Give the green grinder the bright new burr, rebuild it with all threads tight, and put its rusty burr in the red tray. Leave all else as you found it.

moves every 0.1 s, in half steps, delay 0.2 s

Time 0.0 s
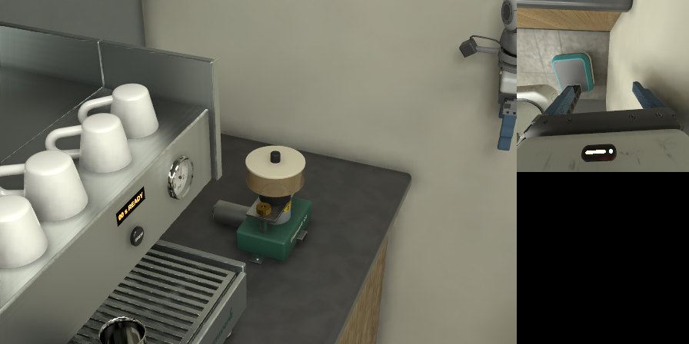C533 R611674547500600500529500596110e626582462

hold
R489498492
R471496479
R454494469
R445494463
R434494457501500504500
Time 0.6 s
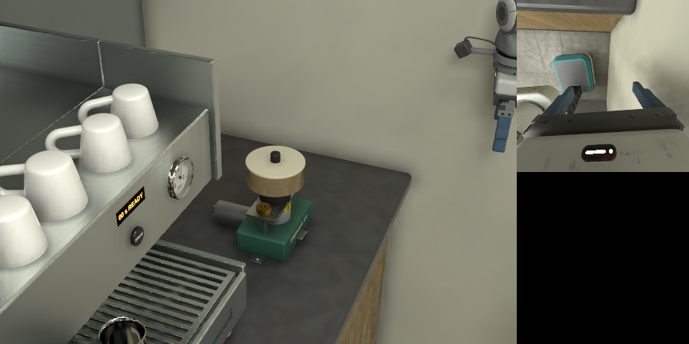C533 R606674544500600500529500596110e625581459

R419490449502500510500
R408488441505500519500
R400488438508498526500
R396488437507498531500
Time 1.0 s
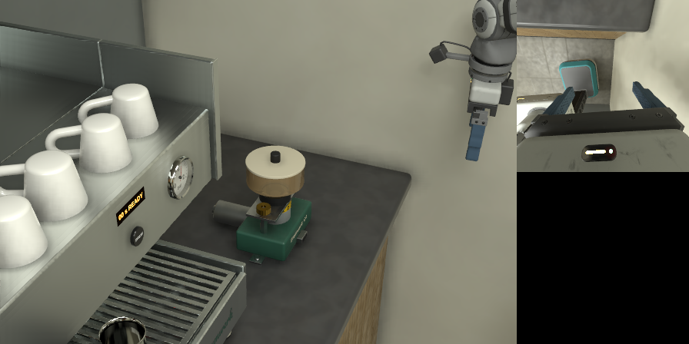C533 R589672533493600503529500596110e625580451

R395486435509500534500
R392484437511500536500
R393482435511498536500
R397480435509498536500
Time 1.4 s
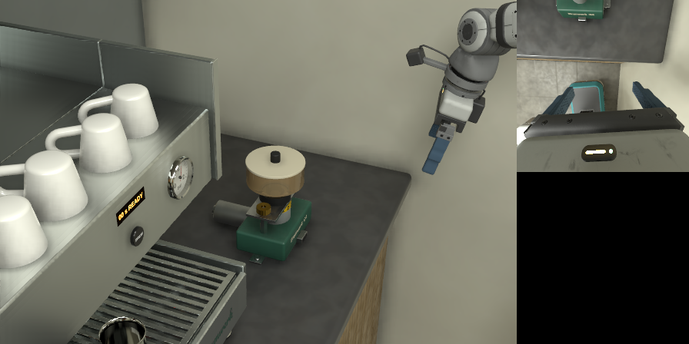C533 R567669519470595510529499596110e629579440

R403478436507498533500
R419484449506498527500
R440498468505500521500
R464504486504500513500
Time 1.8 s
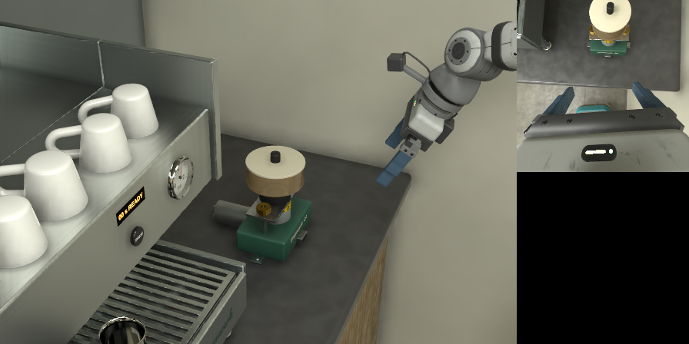C533 R548665508451586514528500596110e633580435

hold
hold
hold
hold
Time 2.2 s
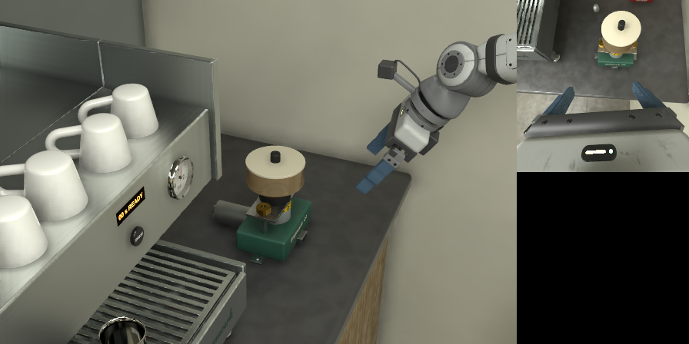C533 R542666505445582516528499596110e634580435

B503500499
B512500495
B523500489
B533499482
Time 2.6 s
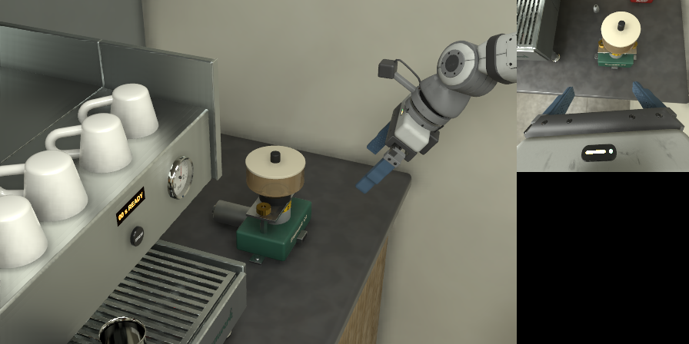C533 R541665505445582516528500596110e632580436

B540499477
B544499474
B545499472
R500500502 B542499472
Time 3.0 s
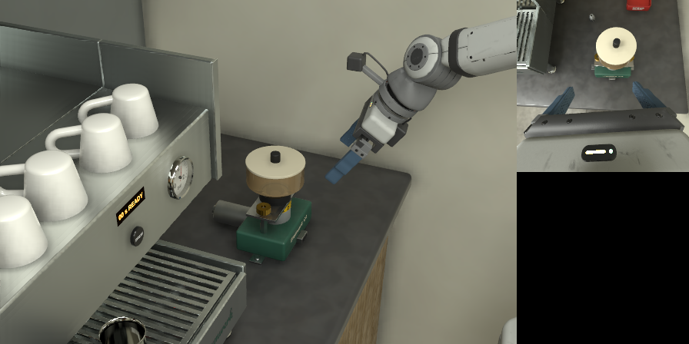C533 R527666514446582518532500595110e616580441

B535499474
B526498479
B515498487
R502500498
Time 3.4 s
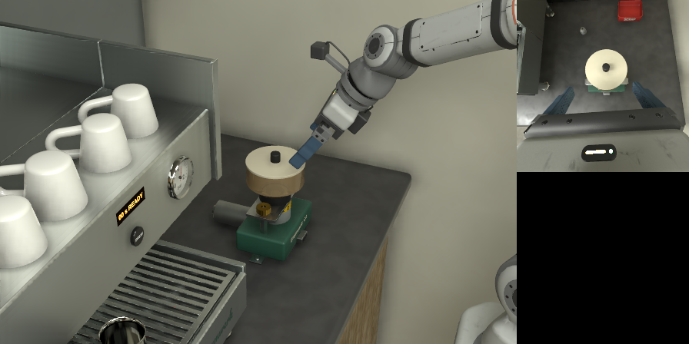C533 R517666525447582521537500593110e602580447

hold
hold
hold
hold
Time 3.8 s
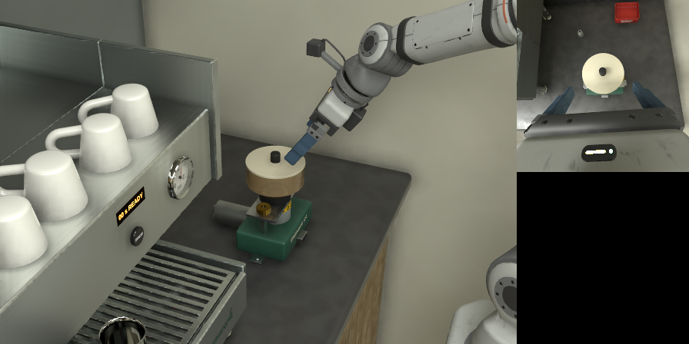C533 R517666525447582522537500593110e601580447

hold
R500522502 B500500500
R493544505
R480560511
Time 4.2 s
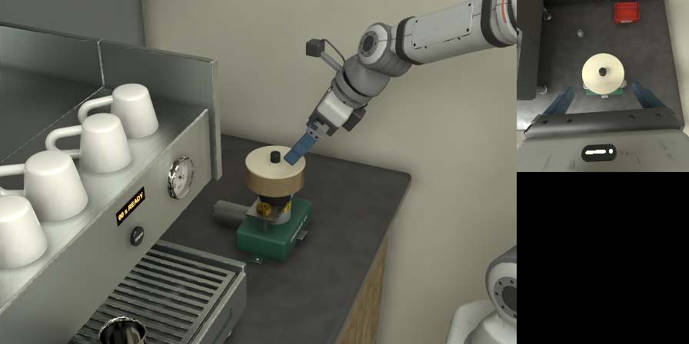C533 R516667526447582522537500593110e600580448

R468564513
R461562514
R463556515
R472542512500500502500
